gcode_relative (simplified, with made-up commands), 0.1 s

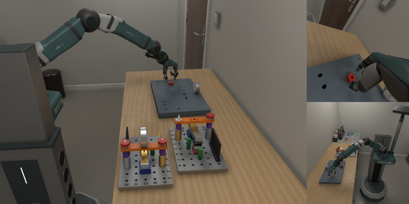R 406 -637 68, 1 -3 -100, 46 -89 3, 23, tips 15 21 124, 15 73 125, 6 44 74. Base. Camera -880 -467 596, 88 -5 -46, -6 -100 -2

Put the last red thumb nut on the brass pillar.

G91 G1 X0.2 Y-0.2 Z-3.3 A0.0 B0.0 C0.0 S22.8
